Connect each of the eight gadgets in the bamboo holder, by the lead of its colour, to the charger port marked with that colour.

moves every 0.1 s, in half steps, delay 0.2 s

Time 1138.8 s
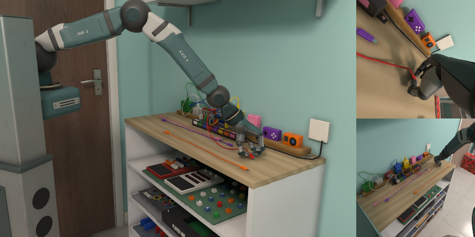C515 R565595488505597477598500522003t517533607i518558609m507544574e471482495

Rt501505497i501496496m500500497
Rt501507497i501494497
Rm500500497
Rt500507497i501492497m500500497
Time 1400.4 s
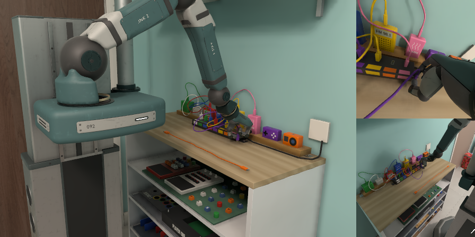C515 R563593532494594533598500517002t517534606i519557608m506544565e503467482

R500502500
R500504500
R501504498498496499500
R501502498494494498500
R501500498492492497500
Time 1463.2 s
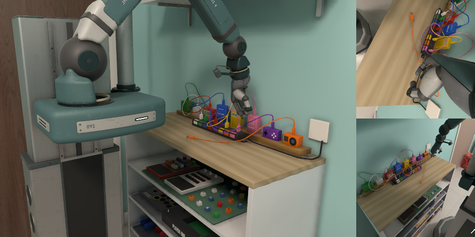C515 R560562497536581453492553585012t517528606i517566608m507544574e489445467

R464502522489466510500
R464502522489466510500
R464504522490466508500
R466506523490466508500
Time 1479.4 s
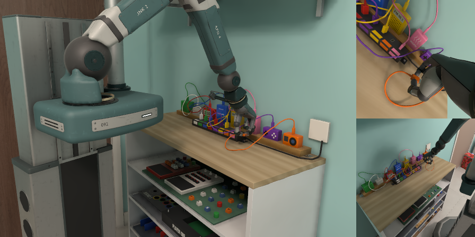C515 R566586517495600497587506550005t518533606i518560608m507545563e503458476

R503504537510506499500
R493502533506500500500t501506498i502492496
R490502530504498499500
R489502531504496499500
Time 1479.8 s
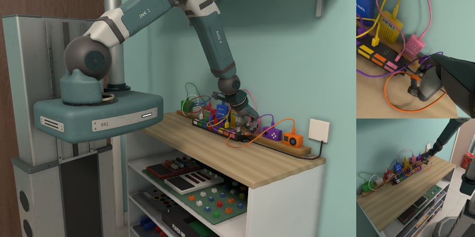C515 R567587525495600506590501544005t518533606i518560608m507545563e504461480

R489502528t500507497i501492496
R493500518
hold
hold
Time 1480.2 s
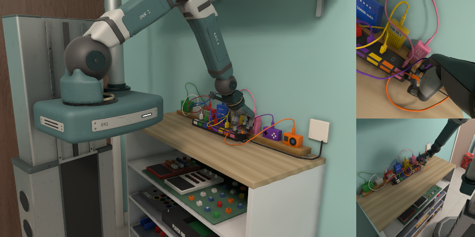C515 R566588530496600508589500545004t518533606i519560608m507545563e503462482

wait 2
R500504500
R500506500
R500508500
R500508503
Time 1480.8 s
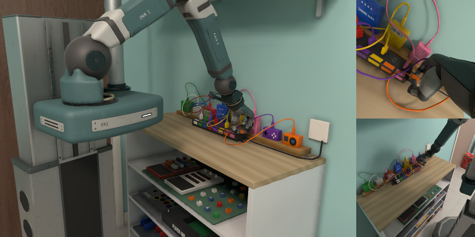C515 R566588531496600508589500545004t518533606i518560608m507545563e504463482

hold
R500500500
hold
hold
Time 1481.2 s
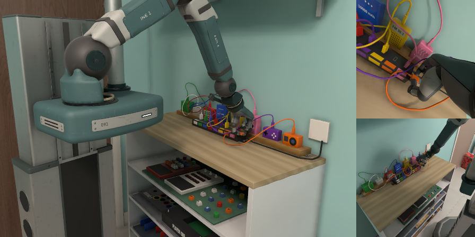C515 R566589531496600508589500546004t518533606i518560608m507545563e504464483

R501502499
R501506499t500506498i501493497
R501508499t500505498
R501508499i501494497
R500508500t500504498i501494497
R500508500
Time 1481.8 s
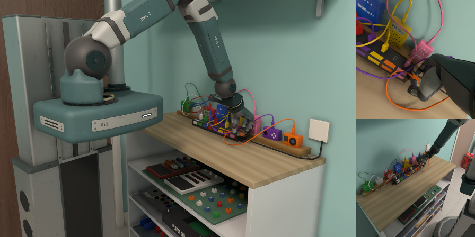C515 R566590531496600508589500545005t518533606i518560608m507545563e505465483

R500508500
R500508500
R500506500
R500504500i501495498m500500501
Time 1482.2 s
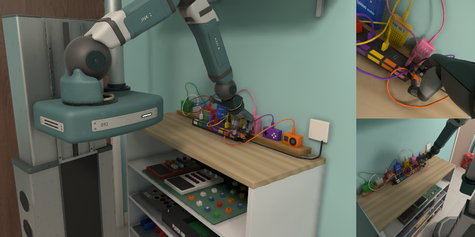C515 R566592531496600508589500545004t518533606i518560608m507545563e505466483

R500504500
hold
hold
hold
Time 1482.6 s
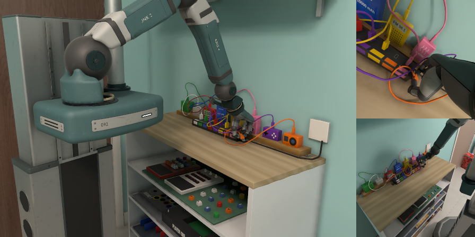C515 R566593531496600508589500545004t518533606i518560608m507545564e505466484

hold
R499502499
hold
R500504500
R500504500
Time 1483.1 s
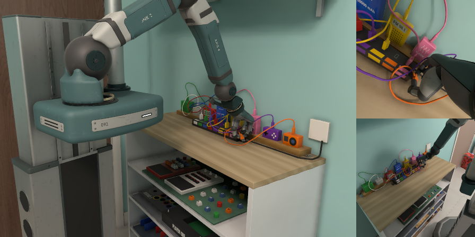C515 R566593531496600508589500545004t518533606i518560609m507545564e505466484

hold
R499502501
hold
hold
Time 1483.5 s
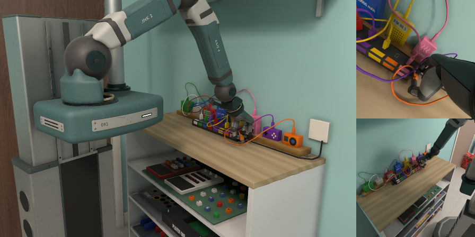C515 R566594531496600508589500545004t518533606i518560609m507545564e506467484

hold
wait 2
Rt501507497i502491496m500500501
Rt501512494i502486492
Rt502516492i503484490
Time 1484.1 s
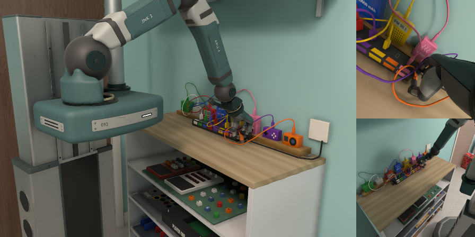C515 R566594531496600508589500546004t518533606i518560609m507545564e506467484

Rm500500499
R500498497
R500494497m500500498
R500486497i503483490
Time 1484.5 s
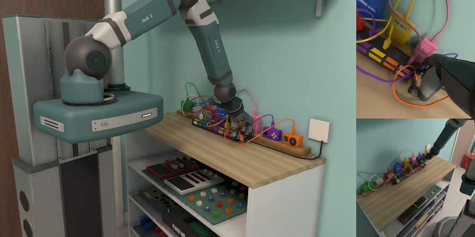C515 R566594531496600508589500546004t518533606i518560609m507545564e506466484

R503478494
R507474484500502500500
R513476473500504500500
R518478459500508500500
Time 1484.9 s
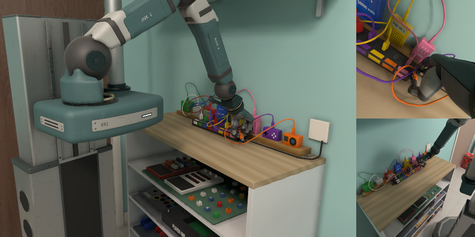C515 R566590530496600508589500545004t518533607i518559609m507545563e504464482

R521480450500510500500
R515468453500510500500
R507452462500508500500
R493436476
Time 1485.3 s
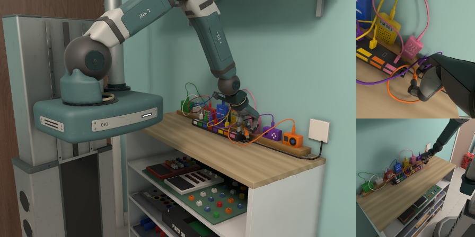C515 R570585521497600508592500540004t518533607i518559609m507545563e504459477

R482432493
R465444519500494500500
R451464541500488500500
R445484555499486501500
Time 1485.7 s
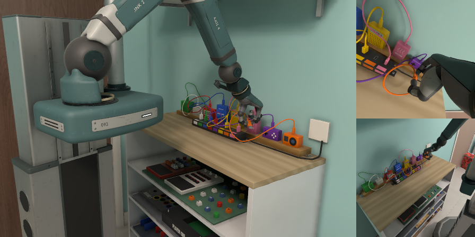C515 R567572518497600509593499538004t518533607i518559609m507545563e496450472

R448500561500484503500
R458516560501486501500
R469528554500488500500
R478536548500490500500
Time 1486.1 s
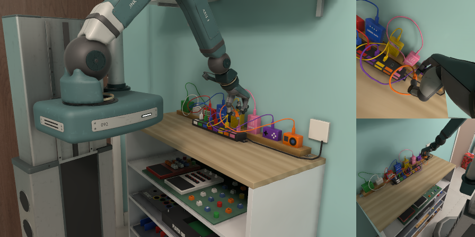C515 R557570529495600508588500548004t518533607i518559609m507545563e492449477

R485534541501494501500
R490522524
R496508510501498499500
hold
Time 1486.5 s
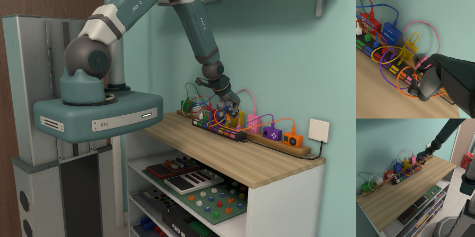C515 R553577538494599508585501553004t518533607i518559609m507545563e494453483

hold
hold
hold
R497502514503500500500
R494506531503498500500
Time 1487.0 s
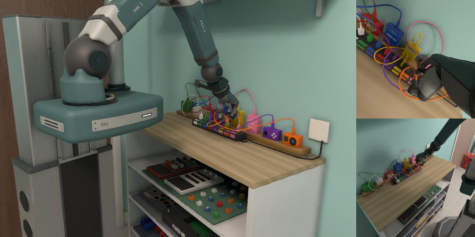C515 R552577539495599509584500554004t518533607i518559609m507545563e493454483

R500510537504498499500
R507512532506500500500
R511512525506502500500
R514512520
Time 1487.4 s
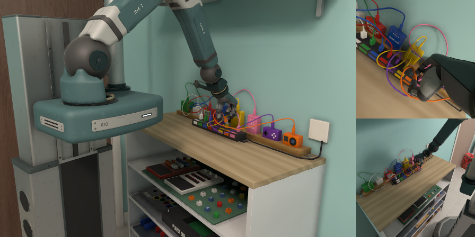C515 R552579545495599511584498554004t518533607i518559609m507545563e494457486

R517512517504502499500
R516512515
R516510513503502500500
R514510511503502500500
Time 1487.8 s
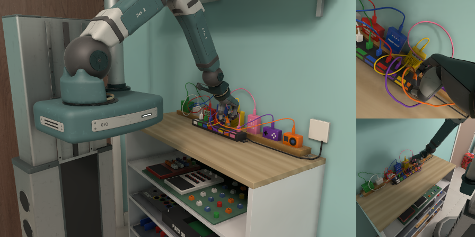C515 R556582550496599514585496553004t518533607i518559609m507545563e497461489

R514510508503502500500
R513510507503502500500
hold
R503500503
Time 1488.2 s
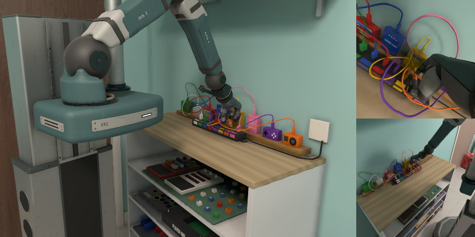C515 R559584552496599516586495551004t518533607i518559609m507545563e499464490

hold
R500500500500500500500
hold
hold
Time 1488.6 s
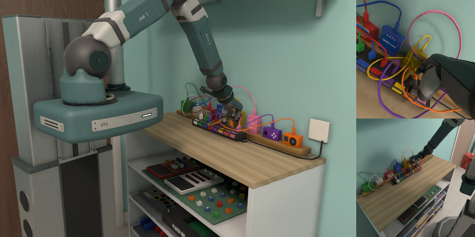C515 R559584553496599516586495551004t518533607i518559609m507545563e499464490

R499504499
R499508499501500499500t501515492i503485491
R499508501t501514493i503486492
R499506501t501513493
R500506500i503487492
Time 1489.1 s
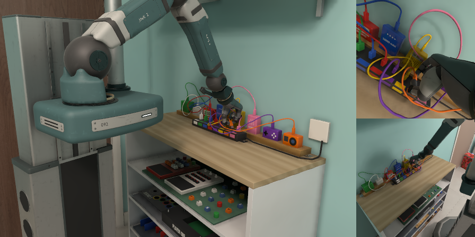C515 R559585552497599517586494551004t518533607i518559609m507545563e499465491

R500506500t501512494
R500506500
R500504500
Ri499488493
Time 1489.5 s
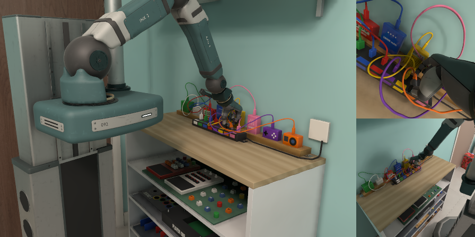C515 R559587552497598517586494551004t518533607i521559609m507545563e499466491

hold
hold
R499502499
hold
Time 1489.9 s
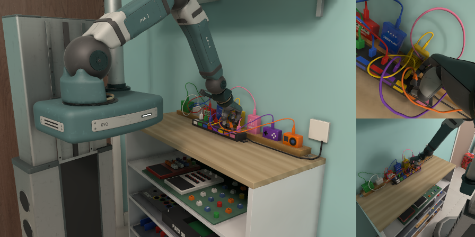C515 R559587553497599517586494551004t518533607i518559609m507545563e500466491

hold
hold
hold
hold
hold
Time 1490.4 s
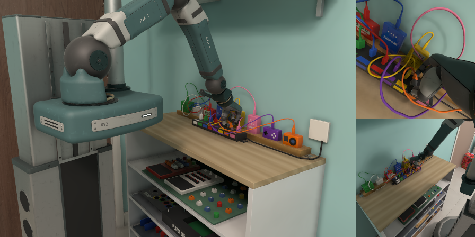C515 R559587553497599517586494551004t518533607i518559609m507545563e500466491

hold
R503502497
R504502496499500501500
R504502493
R504502490497500500500
R504502490
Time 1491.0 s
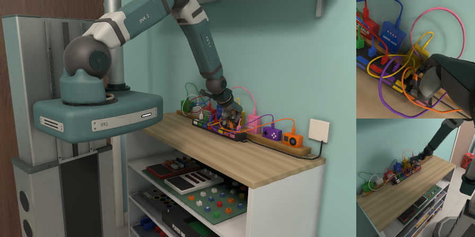C515 R560587552497599516586494551004t519533607i518559609m507545563e500466491

R503504492
R503504492
R504504490
R506504489
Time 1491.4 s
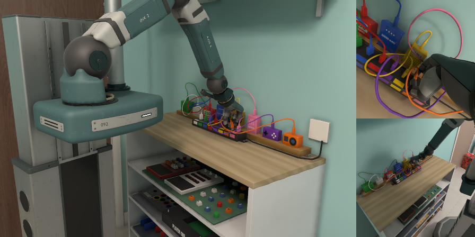C515 R560587551497599515586494551004t519533607i518559609m507545563e500466490

R504504490500502500500
hold
R501504496
hold
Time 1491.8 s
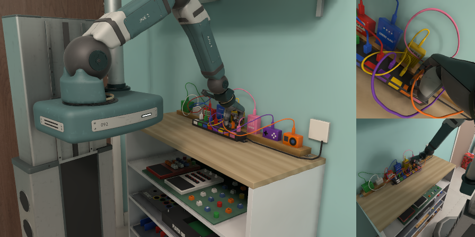C515 R561587549497599516586494550004t519533607i518559609m507545563e500466490

hold
hold
Rt500509496i502490495
Rt500508497i502492496
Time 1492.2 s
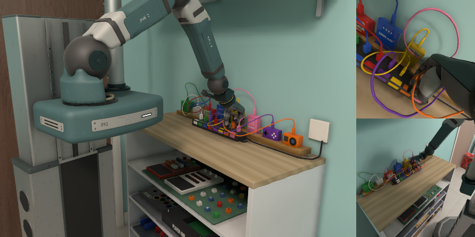C515 R561587549498599516586494550004t519533607i518559609m507545563e500466490

Rt499507497i501493496
Rt499506498
R501502499497496500500t499505498i501494497
R500502500494494497500
R500502500496494499500i501495498m500500501
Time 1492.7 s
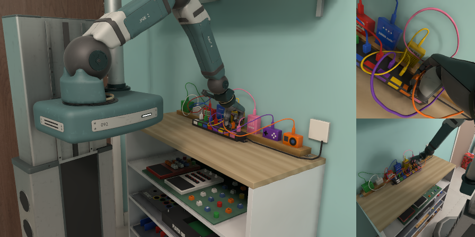C515 R561587549498599515586494550004t519532607i518559609m507545563e500466490

Rt500504498m500500502
hold
Rm500500502
hold
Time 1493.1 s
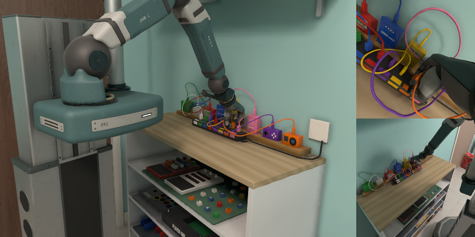C515 R561587549498599513585495553005t518532607i518559609m507545564e500466490

Rm500499502
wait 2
Rt500507497i501493496
Rt500510495i502489494
Rt501513494i503487493m500501498
hold
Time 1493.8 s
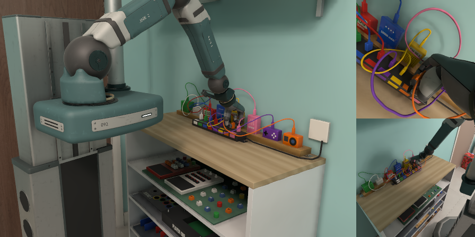C515 R561587549498599513585495553004t518533607i518559609m507544566e500466490

Rm500501498
R499502501m500500498
hold
R499504504
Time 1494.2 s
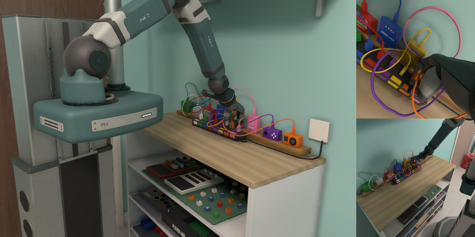C515 R561587549498599513585495553004t518533607i525558609m507545564e500466490

hold
hold
R500504503
hold
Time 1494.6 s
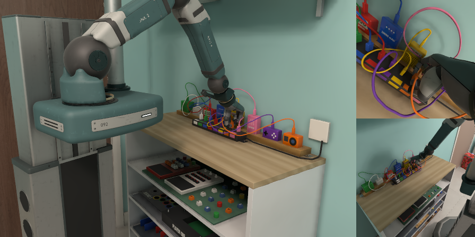C515 R561587549498599513585495553003t518533607i525558609m507544563e500466490

hold
hold
hold
Rt501510495i495491495m500501499
Rt501509496i495492496
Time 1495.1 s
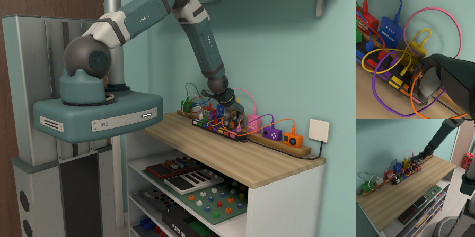C515 R561587549498599513584495553003t518533607i525558609m507544563e500466490

Rt501507497i496493496
Rt501506497
Ri501493496
Rt501505498
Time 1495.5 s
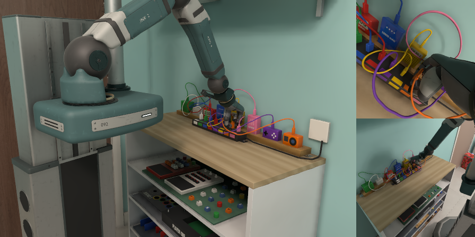C515 R561587550498599513584495553004t517533607i519559609m507545562e500466490

Ri501494497m500500501
Rm500499501
Rt500505498m500499502
Rt500504498
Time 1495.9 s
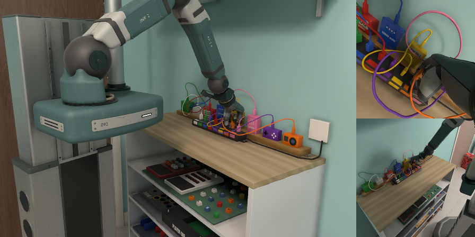C515 R561587550498599513584495553005t518533607i519559609m507545563e500466490

hold
Rm500500501
Rm500500501
Ri500495498
Rm500500501
R499504499501504501500
R500504497506508503500
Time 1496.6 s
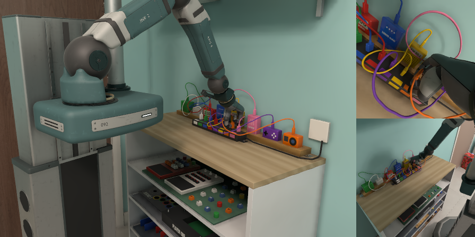C515 R561587550498599513584495553004t518533607i518559609m507544565e500466490

R500504497506508503500
R500504497506508503500
hold
hold
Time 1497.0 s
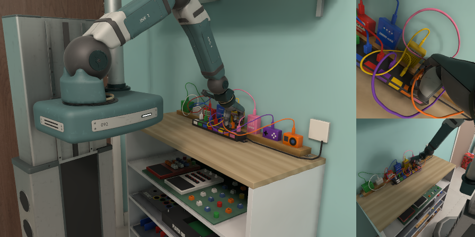C515 R561587550497599516587494549004t518533607i518559609m507544566e500466490

hold
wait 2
R500504500501502501500t500506498i501493497
Rt501508496i502491495m500500499
R499506499501504501500m500500498
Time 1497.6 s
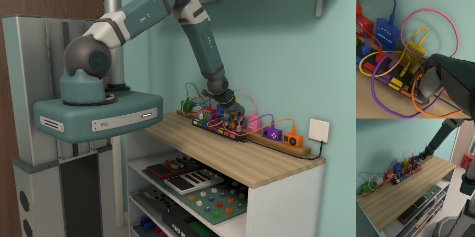C515 R561587550497598518588495547004t518533607i518559609m507544566e500466490

R500506500503504503500t501509496
R500506500
hold
hold
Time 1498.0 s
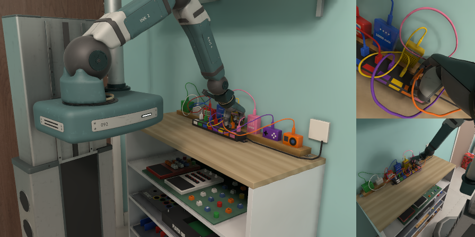C515 R561587550496598519589495545004t518533606i519559608m507544564e501466490

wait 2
R499506501499496499500
R499506501494492497500
R500506500493490496500
R500506500493492496500
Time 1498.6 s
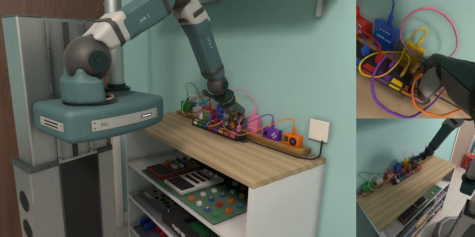C515 R561587550497598517588495548004t518533606i519559608m507544564e501466490

R499506501494492497500
R499506501494492497500
R500506500493490496500
R500504500493490496500
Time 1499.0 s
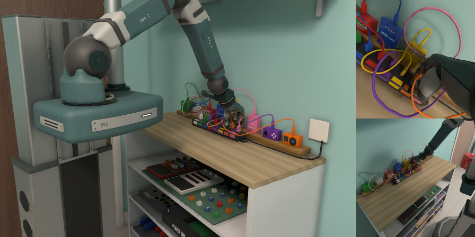C515 R561587550498599513584494554004t518533606i519559608m507544564e500466490

R500504500493490496500
R500504500494492497500
R500504500496494499500
hold
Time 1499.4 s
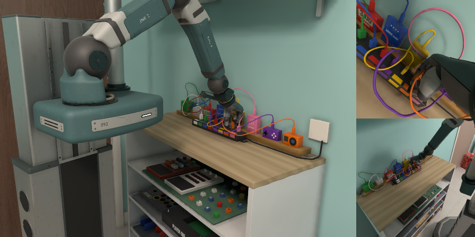C515 R561587550501600508580494559004t519533606i519559608m507544564e500466490

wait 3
Rt500507497i501492497m500501499
R500502500i501493497
Rt500506498
R501502499t499505498i500494498
Rm500499501
Ri501495498
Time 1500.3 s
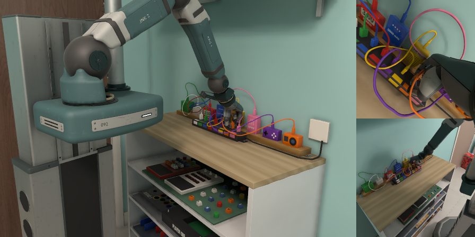C515 R561587550501600507580495560005t519532607i519559608m507545563e500466490

R501502496t499504498m500499502
R501502496500500500500m500500502
hold
Rm500500502
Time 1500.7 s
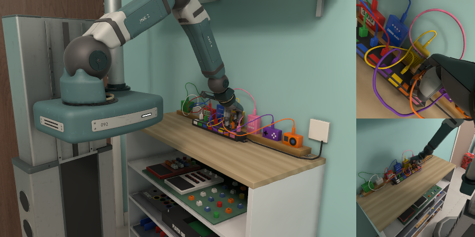C515 R561587549501600507580495560004t518532607i519559609m507544564e500466490

R500502500
hold
R499502501
hold
